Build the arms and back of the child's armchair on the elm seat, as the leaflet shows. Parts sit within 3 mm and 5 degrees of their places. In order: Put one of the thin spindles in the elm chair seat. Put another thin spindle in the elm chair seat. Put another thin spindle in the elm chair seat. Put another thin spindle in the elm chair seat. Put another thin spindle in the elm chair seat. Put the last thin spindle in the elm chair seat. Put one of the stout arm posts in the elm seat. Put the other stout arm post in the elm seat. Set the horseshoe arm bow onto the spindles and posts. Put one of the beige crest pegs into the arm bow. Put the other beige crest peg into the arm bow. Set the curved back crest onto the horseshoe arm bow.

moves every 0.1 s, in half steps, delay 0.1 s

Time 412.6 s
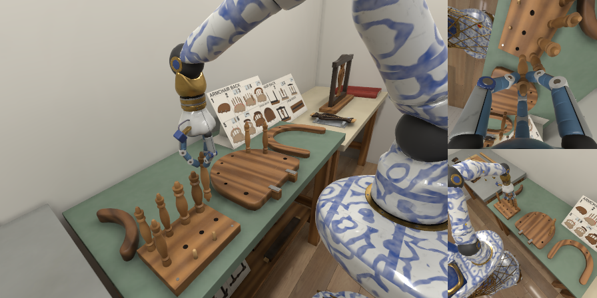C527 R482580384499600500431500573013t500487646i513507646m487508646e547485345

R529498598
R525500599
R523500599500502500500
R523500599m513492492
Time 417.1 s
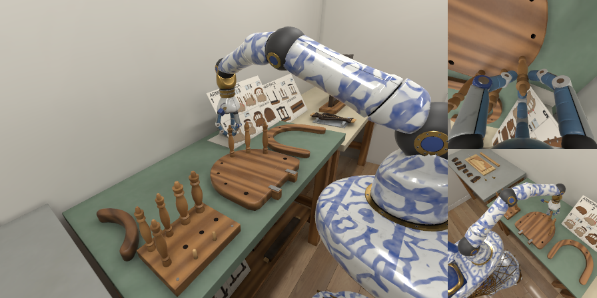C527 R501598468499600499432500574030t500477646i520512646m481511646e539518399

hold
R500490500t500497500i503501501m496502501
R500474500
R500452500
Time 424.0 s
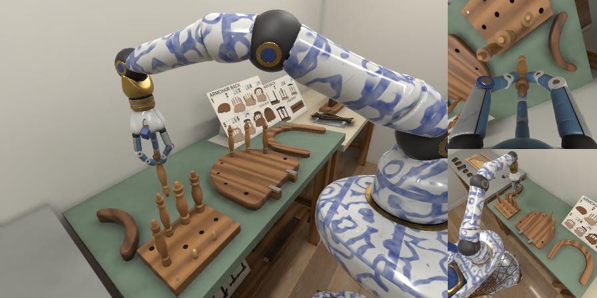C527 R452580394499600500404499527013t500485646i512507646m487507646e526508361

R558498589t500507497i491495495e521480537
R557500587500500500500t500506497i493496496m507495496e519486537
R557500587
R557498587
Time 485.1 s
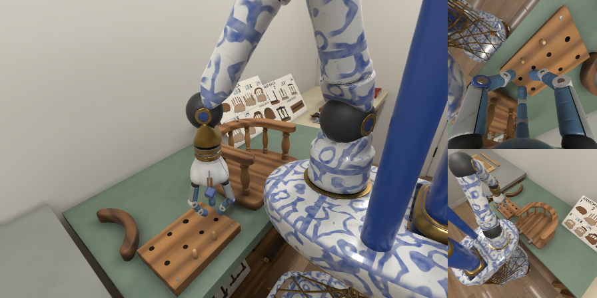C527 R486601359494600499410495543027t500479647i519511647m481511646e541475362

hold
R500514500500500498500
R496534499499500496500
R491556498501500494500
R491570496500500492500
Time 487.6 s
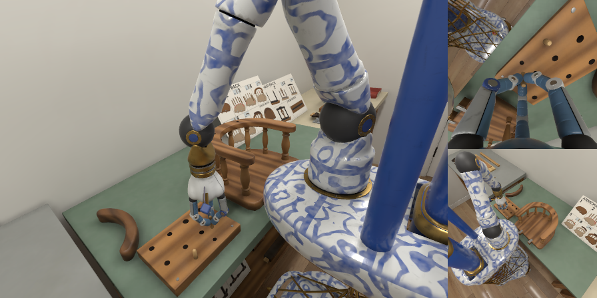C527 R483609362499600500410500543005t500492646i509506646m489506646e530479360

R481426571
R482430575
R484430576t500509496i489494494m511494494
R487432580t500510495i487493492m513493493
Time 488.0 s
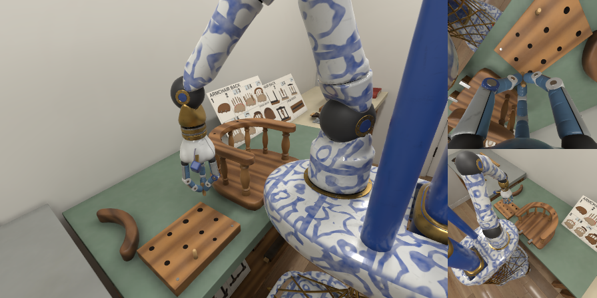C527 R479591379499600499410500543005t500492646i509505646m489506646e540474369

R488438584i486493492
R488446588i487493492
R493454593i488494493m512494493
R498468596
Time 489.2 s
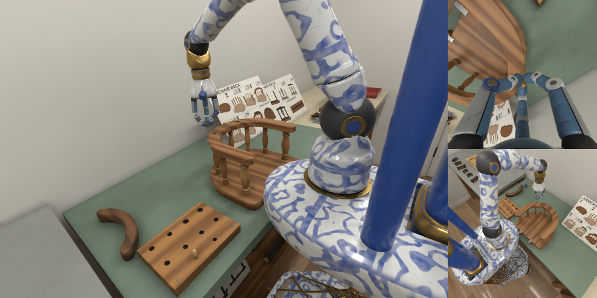C527 R483574440500600499410500543005t500492646i509505646m490506646e533478385

R564500579
R569498574
R574502569t500507496i490496494
R571510562
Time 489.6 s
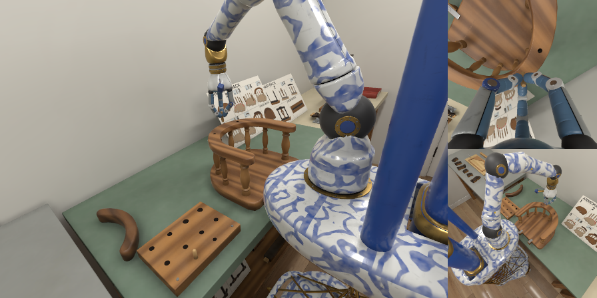C527 R497574459500600500410500543005t500492646i509506646m489506646e534479393

R559516554
R538522538i489495494
R516524521t500508495i488494493m512494493e485514517
R504516509i487494493
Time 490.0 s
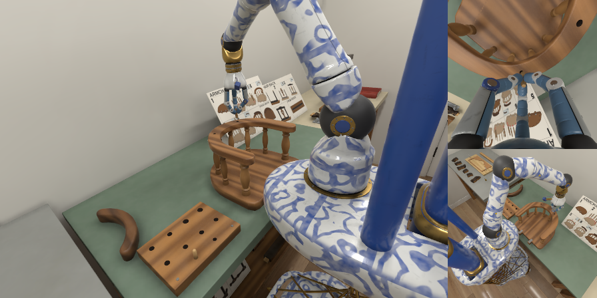C527 R510578471500600500410500543005t500492646i509506646m489506646e533482401

Rt500509496
Rt500510495i485493492m514493492
Rt500511494i484493491m515492491
Rt500510494i485493491m514493492
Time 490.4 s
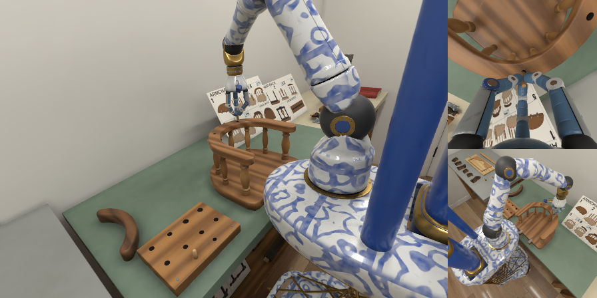C527 R510579472500600500410500543004t500492646i509506646m490506646e533483401

Rt500509495i486494492m513493493
R500500500502500502500t500508496i487495493m512494494
R498504500505500505500i488495493
R498506500505500505500m512494493
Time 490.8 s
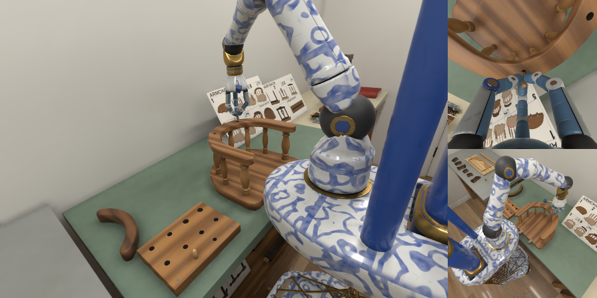C527 R510579472499600501410499543005t500492646i509506646m489506646e534482401

R500508500t500507496i489495494m511495494
R500512500
R500512500
R500508500
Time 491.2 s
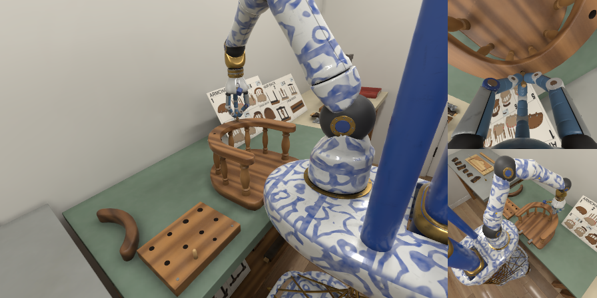C527 R510581472497600503410496543005t500492646i509506646m489507646e534482401

hold
hold
hold
R500506500
R500512500t500505497i491496495m509496495
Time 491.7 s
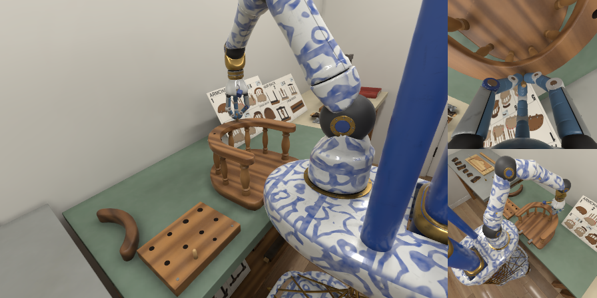C527 R510583472497600503410496543005t500492646i509506646m489507646e533483401

R500514500t500502499i497499498m503499498
R500512500t500499500i501500500m499500500
R500508500t500499500i501501500m499501500
Rt500498500i501501500m499501500
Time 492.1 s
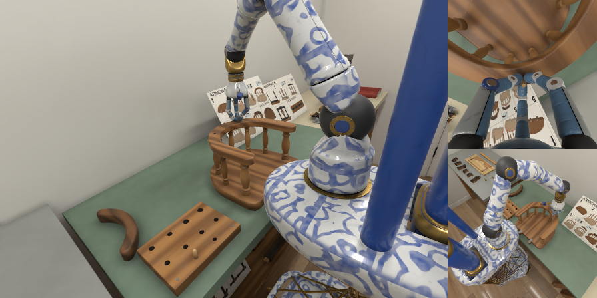C527 R510585472497600503410496543007t500491646i510506646m488507646e532483402

Rt500498500i502501500m498501500
Rt500492500i505503500m495503500
Rt500488500i507504500m492504500
R502498500t500489500m495503500
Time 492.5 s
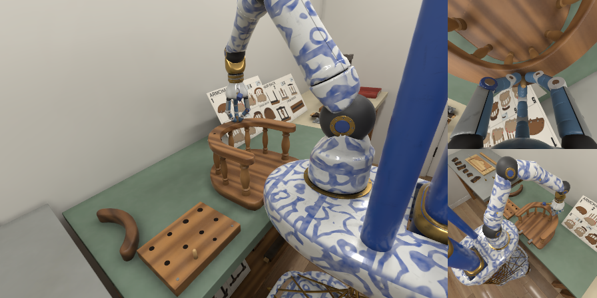C527 R510586472497600503410496543013t500488646i512508646m486508646e532483402

R502484500t500492501
R498466498t500497501i502501501
R484444491505500503500t500500501m500500501
R468434484512500508500t500502500i501500500
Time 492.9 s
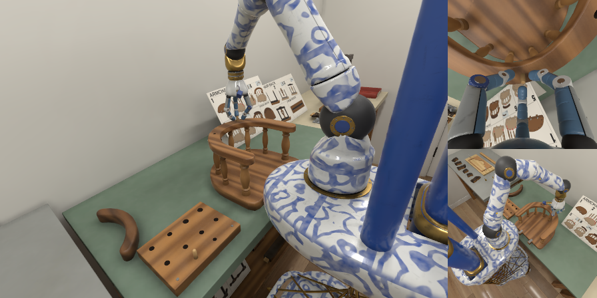C527 R510582472497600503410496543028t500476647i518511646m481511646e534482401

R443454466517498513500
R420482452522498518500
R409496442523498522500
R414500435519496523500
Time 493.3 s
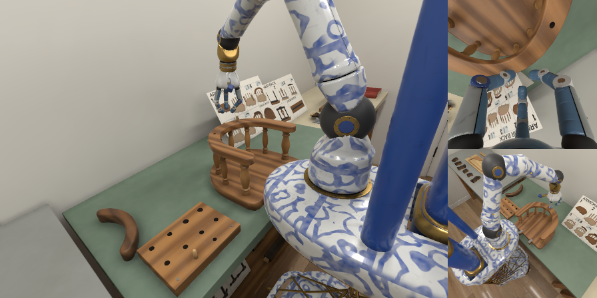C527 R494572463485597518411479540028t500478647i519511646m481511647e541475388

R421500430510496519500
R427500427500496512500
R432500421495496507500
R439500414493496505500
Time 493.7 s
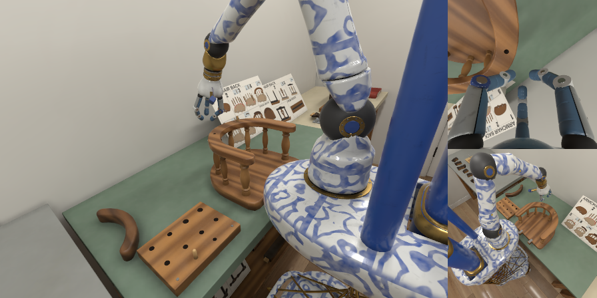C527 R477572447473594522413467537028t500478647i519511646m481511647e543474382

R449500406493496505500
R459502404493496505500
R467506402491496504500
R474512397490496500500
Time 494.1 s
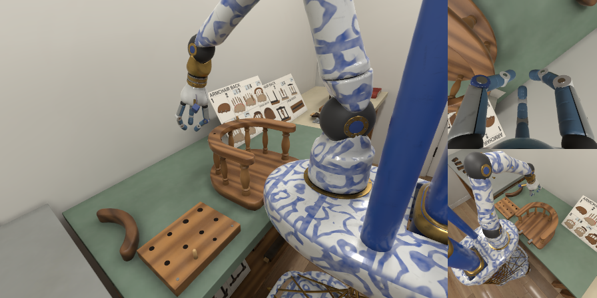C527 R466573426470594517413465536028t500478647i519511646m481511647e545473377

R484518397489496498500
R492524398489496498500
R501528400489496496500e500500478
R508534403491494496500
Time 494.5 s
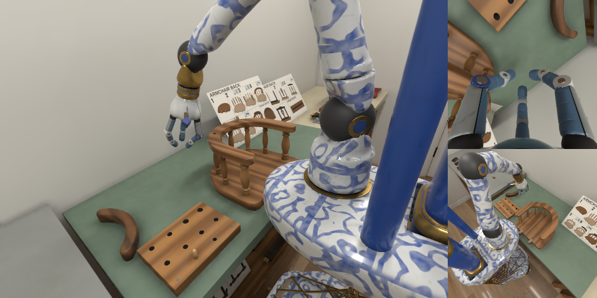C527 R464577403471595509412469536028t500478647i519511646m481511647e546472373

R511538400491496498500
R516540403492496502500
R521540406493496503500
R525540408491496504500
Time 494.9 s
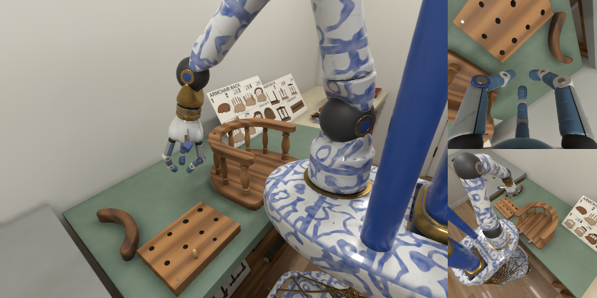C527 R467586380471596503411472535028t500478647i519511646m481511647e546472369

R529542409491496504500
R531542408491496504500
R532540412492496500500
R532536421493496495500
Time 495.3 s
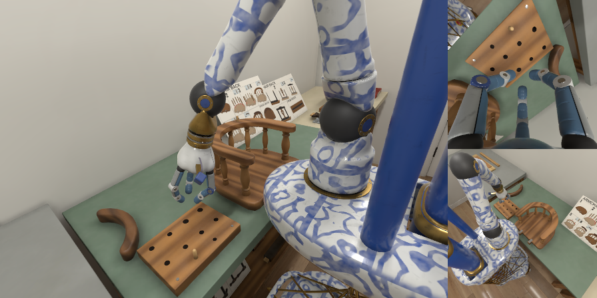C527 R474596359469595496410472534028t500478647i519511646m481511647e544473364

R525526440495496495500
R517518460495498495500
R508508480
hold
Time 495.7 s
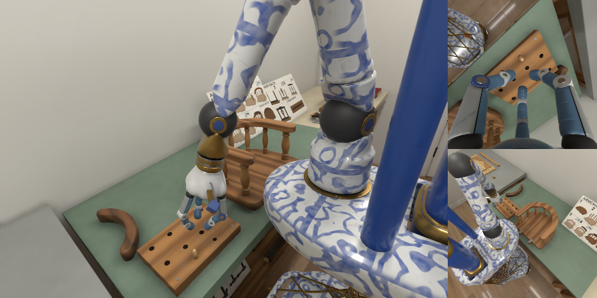C527 R479601348472596493409476533028t500478647i519511646m481511647e542474361

hold
R491514498502500489500
R480532494506500478500
R472548491509500472500
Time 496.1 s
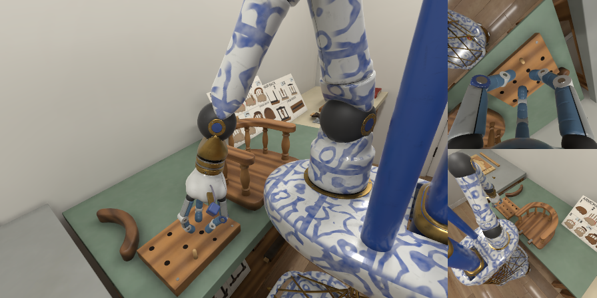C527 R479603347475597493408479533028t500478647i519511646m481511647e540475360

R470556492508500468500
R476560492505500475500
R485562495503500485500t500503500i498499500m503498500
R494550499501500494500t500505500i496498500m505497500
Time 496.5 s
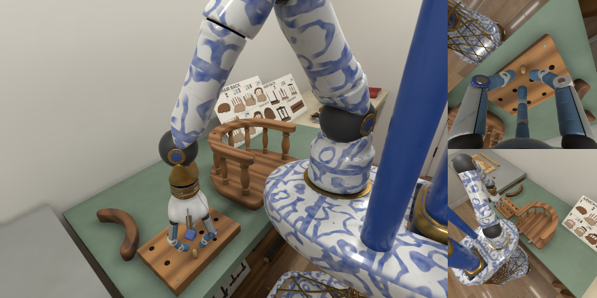C527 R473615345497600499406498533028t500478647i519511646m481511647e522486351

R498532500t500505500
R500514502t500505500i496498500m505497499
Rt500505500i496498500m505497499
Rt500505500i496498500m505497500
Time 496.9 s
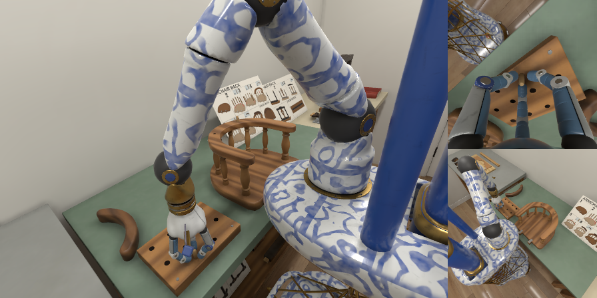C527 R472623345500600500405500533017t500484647i515509646m486508647e515492350

Rt500505500i496497500
Rt500503500i496497500
Rt500503498i497498498m504498497
Rt500507496i491495495m510494494
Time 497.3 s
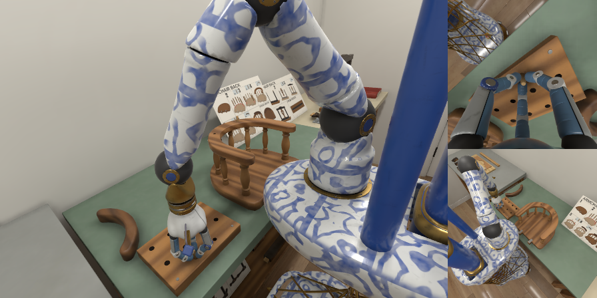C527 R472623345500600500405500533008t500489647i511507647m490506647e516491350

Rt500510494i488493492m513492492
R500498500t500511494i486492491m514492491
R500486500t500511494i486492491m514492491
R500472500i486492491e519486492
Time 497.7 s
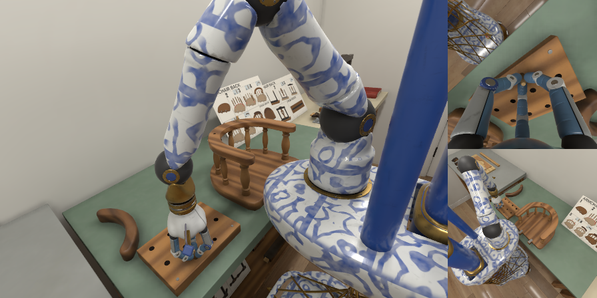C527 R472623345500600500405500533005t500490646i510506646m492505646e516491350

R500456502e530478496
R500444508e536470509
R500432533e540466527
R500426555
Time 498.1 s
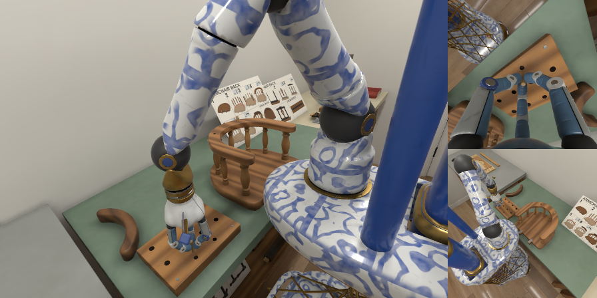C527 R472614346500600500405500533004t500490646i510506645m492505646e522486351

R501428571
R501430577
R501434579
R503436581
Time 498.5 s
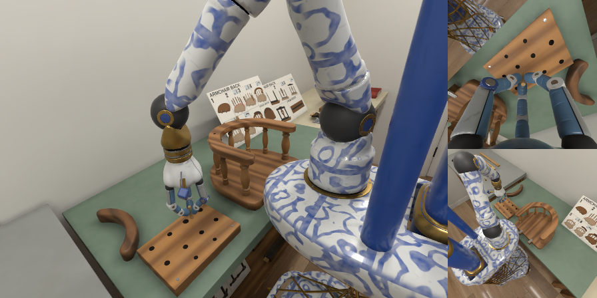C527 R472598361499600499405499533004t500490646i510506645m492505646e532479360

R506438582
R506440584
R507448588
R510454592
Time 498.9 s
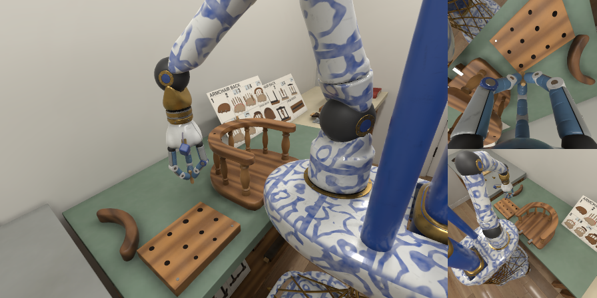C527 R473583379499600499405500533004t500490646i510506645m492505646e539474368

R512462595
R515472599
R517484599
R519490600
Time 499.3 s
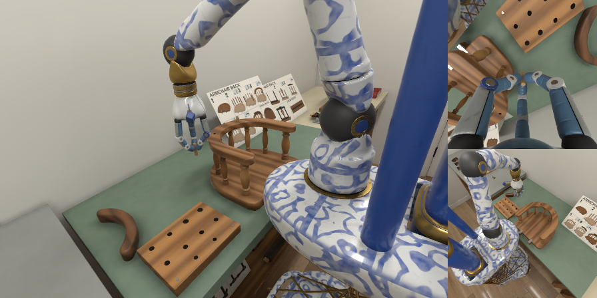C527 R475575400500600499405500533004t500490646i510506645m492505646e542473374

R523496599
R526498601
R528500601e476512525
R529502596e475514527
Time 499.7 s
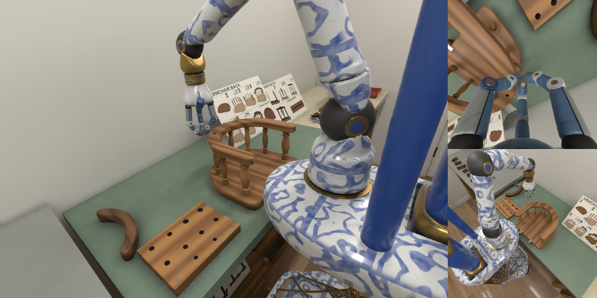C527 R481574426500600499405500533004t500490646i510506645m492505646e537476381

R528508590e475514531
R525516579e475516531
R516524550
R507526525
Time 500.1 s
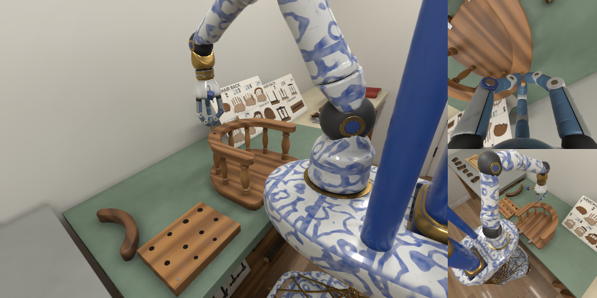C527 R486576443500600499405500533004t500490646i510506645m492505646e532478386

R502514510
hold
R500500500
hold
